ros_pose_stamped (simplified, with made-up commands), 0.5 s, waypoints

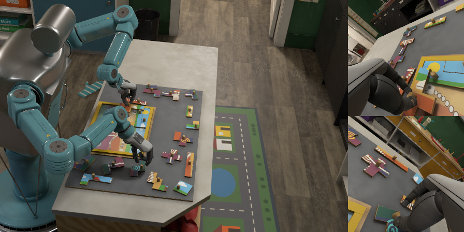R 584 -234 53, 0 0 -100, 96 -27 0, 13, tips 15 27 125, 15 66 126, 6 43 74. L 464 136 53, 0 0 -100, -60 -80 0, 1, tips 15 -34 124, 16 -57 125, 6 -44 69. Base. Camera 766 -1509 1271, -5 79 -61, 99 10 6
right_pose: {position: {x: 0.5843, y: -0.2335, z: 0.0528}, orientation: {x: 0.798, y: 0.603, z: -0.002, w: 0.000}}
right_gripper: {position: 0.0127}
right_thumb: {thumb_x: 0.0146, thumb_y: 0.0269, thumb_z: 0.1248}
right_index: {index_x: 0.0154, index_y: 0.0661, index_z: 0.1257}
right_middle: {middle_x: 0.0064, middle_y: 0.0431, middle_z: 0.0738}
left_pose: {position: {x: 0.4640, y: 0.1357, z: 0.0534}, orientation: {x: -0.949, y: 0.315, z: -0.001, w: 0.001}}
left_gripper: {position: 0.0014}
left_thumb: {thumb_x: 0.0154, thumb_y: -0.0339, thumb_z: 0.1242}
left_index: {index_x: 0.0162, index_y: -0.0572, index_z: 0.1252}
left_middle: {middle_x: 0.0063, middle_y: -0.0435, middle_z: 0.0694}
base: {forward: 0.0000, left: 0.0000, turn_left: 0.000}

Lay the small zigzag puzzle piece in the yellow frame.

right_pose: {position: {x: 0.5853, y: -0.2356, z: 0.0445}, orientation: {x: 0.798, y: 0.603, z: -0.002, w: 0.000}}
right_gripper: {position: 0.0090}
right_thumb: {thumb_x: 0.0157, thumb_y: 0.0309, thumb_z: 0.1248}
right_index: {index_x: 0.0154, index_y: 0.0621, index_z: 0.1258}
right_middle: {middle_x: 0.0064, middle_y: 0.0431, middle_z: 0.0740}
left_pose: {position: {x: 0.4626, y: 0.1366, z: 0.0503}, orientation: {x: -0.952, y: 0.307, z: -0.006, w: -0.002}}
left_gripper: {position: 0.0000}
left_thumb: {thumb_x: 0.0151, thumb_y: -0.0373, thumb_z: 0.1233}
left_index: {index_x: 0.0159, index_y: -0.0540, index_z: 0.1247}
left_middle: {middle_x: 0.0062, middle_y: -0.0434, middle_z: 0.0700}
base: {forward: -0.0004, left: -0.0003, turn_left: 0.000}
